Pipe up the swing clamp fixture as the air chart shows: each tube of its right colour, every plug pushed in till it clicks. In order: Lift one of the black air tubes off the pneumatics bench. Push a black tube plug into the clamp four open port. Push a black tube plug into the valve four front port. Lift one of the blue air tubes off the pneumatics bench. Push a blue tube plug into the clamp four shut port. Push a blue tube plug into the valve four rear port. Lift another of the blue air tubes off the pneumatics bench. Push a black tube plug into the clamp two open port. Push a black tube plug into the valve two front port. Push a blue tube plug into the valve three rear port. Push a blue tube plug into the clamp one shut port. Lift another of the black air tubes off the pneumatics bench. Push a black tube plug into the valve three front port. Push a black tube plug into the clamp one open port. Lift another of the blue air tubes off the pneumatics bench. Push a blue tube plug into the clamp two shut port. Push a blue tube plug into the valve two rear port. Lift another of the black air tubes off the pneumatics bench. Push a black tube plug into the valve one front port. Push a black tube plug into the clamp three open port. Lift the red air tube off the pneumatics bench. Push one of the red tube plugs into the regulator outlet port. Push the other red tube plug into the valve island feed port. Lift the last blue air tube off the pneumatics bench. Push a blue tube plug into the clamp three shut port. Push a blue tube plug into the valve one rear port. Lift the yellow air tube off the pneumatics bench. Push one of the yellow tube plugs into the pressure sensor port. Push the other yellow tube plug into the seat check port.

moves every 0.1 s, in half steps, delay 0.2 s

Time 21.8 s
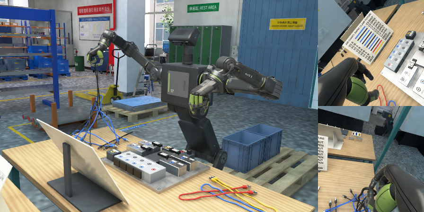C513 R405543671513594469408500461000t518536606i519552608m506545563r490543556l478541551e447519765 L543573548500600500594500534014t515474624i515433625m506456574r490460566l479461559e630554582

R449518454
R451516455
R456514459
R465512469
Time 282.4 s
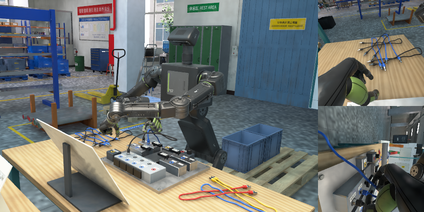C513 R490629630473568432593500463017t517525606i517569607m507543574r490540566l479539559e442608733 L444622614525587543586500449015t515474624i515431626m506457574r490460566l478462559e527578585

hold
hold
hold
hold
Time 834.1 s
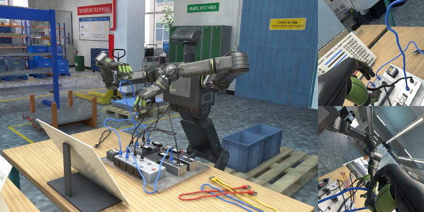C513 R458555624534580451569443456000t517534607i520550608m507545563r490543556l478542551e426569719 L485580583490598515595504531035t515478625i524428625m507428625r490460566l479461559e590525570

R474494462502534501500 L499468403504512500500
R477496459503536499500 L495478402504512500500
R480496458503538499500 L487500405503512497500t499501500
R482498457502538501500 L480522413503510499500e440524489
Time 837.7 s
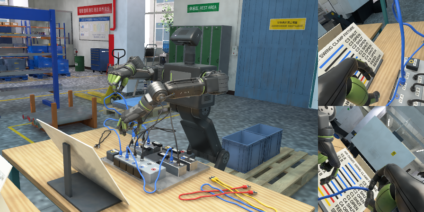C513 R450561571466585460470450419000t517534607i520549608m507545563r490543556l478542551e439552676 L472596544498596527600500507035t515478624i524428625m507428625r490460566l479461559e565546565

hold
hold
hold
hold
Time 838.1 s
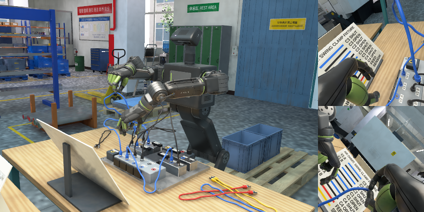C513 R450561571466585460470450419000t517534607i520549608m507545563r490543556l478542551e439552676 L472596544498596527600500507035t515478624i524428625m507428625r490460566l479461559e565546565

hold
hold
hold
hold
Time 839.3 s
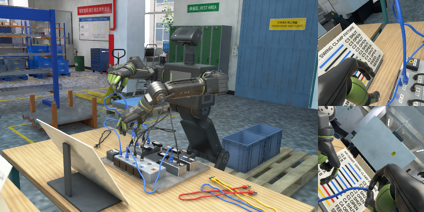C513 R450561571466585460470450419000t517534607i520549608m507545563r490543556l478542551e439552676 L472596544498596527600500507035t515478624i524428625m507428625r490460566l479461559e565546565

hold
hold
hold
hold
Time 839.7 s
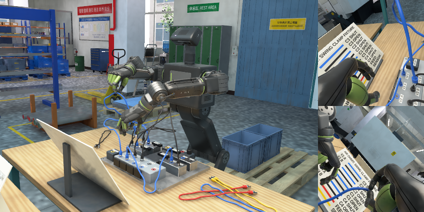C513 R451561571466585460470450419000t517534607i520549608m507545563r490543556l478542551e439552676 L472596544498596527600500507035t515478624i524428625m507428625r490460566l479461559e565546565

hold
hold
hold
hold
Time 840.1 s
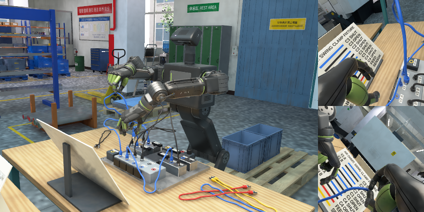C513 R450561571466585460470450419000t517534607i520549608m507545563r490543556l478542551e439552676 L472596544498596527600500507035t515478624i524428625m507428625r490460566l479461559e565546565

hold
hold
hold
hold
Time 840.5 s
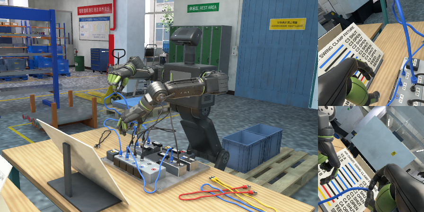C513 R451561571466585460470450419000t517534607i520549608m507545563r490543556l478542551e439552676 L472596544498596527600500507035t515478624i524428625m507428625r490460566l479461559e565546565

hold
hold
hold
hold
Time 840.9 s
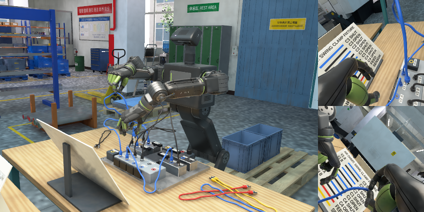C513 R450561571466585460470450419000t517534607i520549608m507545563r490543556l478542551e439552676 L472596544498596527600500507035t515478624i524428625m507428625r490460566l479461559e565546565

hold
hold
hold
hold
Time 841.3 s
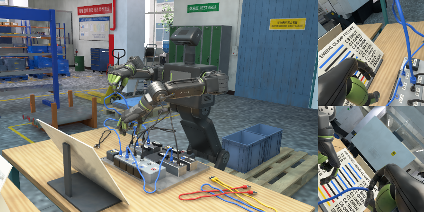C513 R451561571466585460470450419000t517534607i520549608m507545563r490543556l478542551e439552676 L472596544498596527600500507035t515478624i524428625m507428625r490460566l479461559e565546565

hold
hold
hold
hold
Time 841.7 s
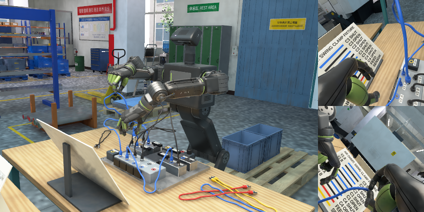C513 R450561571466585460470450419000t517534607i520549608m507545563r490543556l478542551e439552676 L472596544498596527600500507035t515478624i524428625m507428625r490460566l479461559e565546565

hold
hold
hold
hold
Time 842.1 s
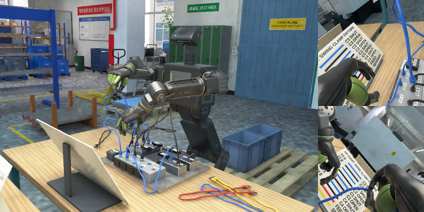C513 R451561571466585460470450419000t517534607i520549608m507545563r490543556l478542551e439552676 L472596544498596527600500507035t515478624i524428625m507428625r490460566l479461559e565546565

hold
hold
hold
hold
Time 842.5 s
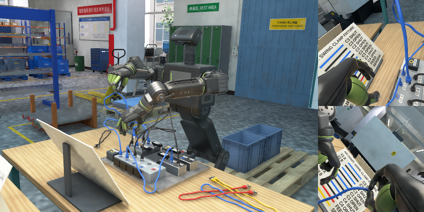C513 R450561571466585460470450419000t517534607i520549608m507545563r490543556l478542551e439552676 L472596544498596527600500507035t515478624i524428625m507428625r490460566l479461559e565546565

hold
hold
L504500523501500498500
L509504542500500496500
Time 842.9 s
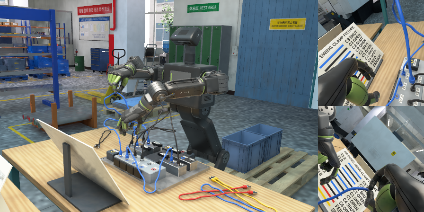C513 R451561571466585460470450419000t517534607i520549608m507545563r490543556l478542551e439552676 L472596544498596527600500507035t515478624i524428625m507428625r490460566l479461559e565546565

L514508559498500495500
L515508566498500493500
L514510570500500494500
R499498504 L509512566500500494500e510484502
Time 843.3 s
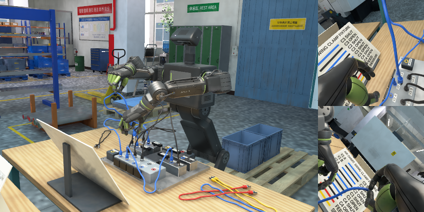C513 R451561571466585460470450419000t517534607i520549608m507545563r490543556l478542551e439552676 L474598554501596526600497507035t515478624i524428625m507428625r490460566l479461559e570544565

L503518559500500494500e497484503
L497518546500500496500
L498520533
L500518522
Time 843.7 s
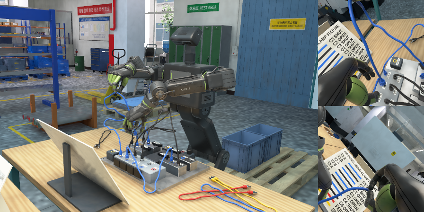C513 R450561571466585460470450419000t517534607i520549608m507545563r490543556l478542551e439552676 L476602566506596526599492508035t515478624i524428625m507428625r490460566l479461559e571540565

L504510512t500496500i500502500m500503500
L509502505t500498500m500502500
L511498504t501495499i500503499m500503499
L509496504t500501500i500501500m500499500
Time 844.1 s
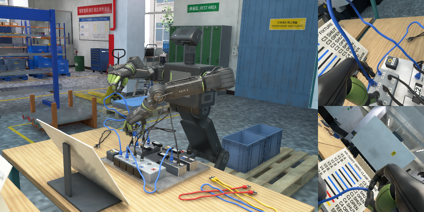C513 R450561571466585460470450419000t517534607i520549608m507545563r490543556l478542551e439552676 L477605570506596526599492508032t515476624i524429625m507430625r490460566l479461559e572541565

L507496503m500499500
L506498502t500502501i500499501
L503498503
hold
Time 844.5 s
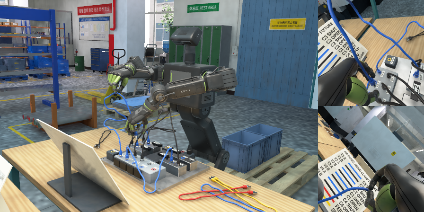C513 R450561571466585460470450419000t517534607i520549608m507545563r490543556l478542551e439552676 L478605570506596526599492508031t515476624i524430625m507430625r490460566l479461559e574541565

hold
L497498501t500495500i500506500m500505500
L496498500
L495498502t500495500i500506500m500505500
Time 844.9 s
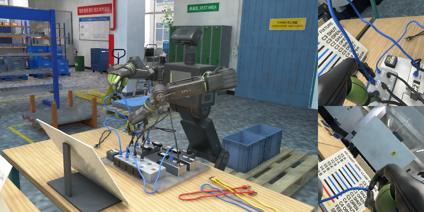C513 R450561571466585460470450419000t517534607i520549608m507545563r490543556l478542551e439552676 L478605570506596526599492508029t515475624i524431626m507431625r490460566l479461559e574541565

L495498502t500495500i500506500m500505500
L495498502i500506500m500505500
L495498502t500496500i500507500m500505500
L497498503t500496500m500505500
